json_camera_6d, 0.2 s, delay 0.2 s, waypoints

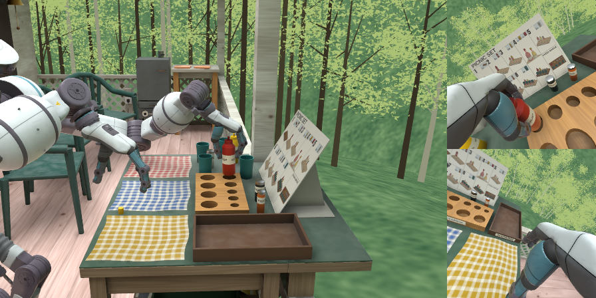R -276 86 1126, -1 95 31, 97 9 -24, 119, tips 21 -14 152, 30 130 154, 6 130 155. L 21 17 1548, 3 94 33, -100 5 -5, 41, tips 22 -24 153, 30 -88 155, 6 -85 154. Base. Camera 633, 1 -95 -31
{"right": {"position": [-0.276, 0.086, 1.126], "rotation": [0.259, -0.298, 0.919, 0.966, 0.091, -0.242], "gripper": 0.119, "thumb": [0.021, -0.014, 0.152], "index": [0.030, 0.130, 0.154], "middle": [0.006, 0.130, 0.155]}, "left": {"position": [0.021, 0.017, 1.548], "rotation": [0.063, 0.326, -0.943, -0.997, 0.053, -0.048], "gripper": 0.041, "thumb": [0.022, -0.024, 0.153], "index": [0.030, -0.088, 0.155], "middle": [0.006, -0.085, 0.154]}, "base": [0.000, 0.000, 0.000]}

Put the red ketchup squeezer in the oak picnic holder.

{"right": {"position": [-0.276, 0.086, 1.126], "rotation": [0.259, -0.298, 0.919, 0.966, 0.091, -0.243], "gripper": 0.119, "thumb": [0.021, -0.014, 0.152], "index": [0.030, 0.130, 0.154], "middle": [0.006, 0.130, 0.155]}, "left": {"position": [0.021, 0.020, 1.548], "rotation": [0.062, 0.325, -0.944, -0.997, 0.053, -0.048], "gripper": 0.026, "thumb": [0.023, -0.041, 0.150], "index": [0.030, -0.077, 0.153], "middle": [0.006, -0.082, 0.153]}, "base": [0.000, 0.000, 0.000]}
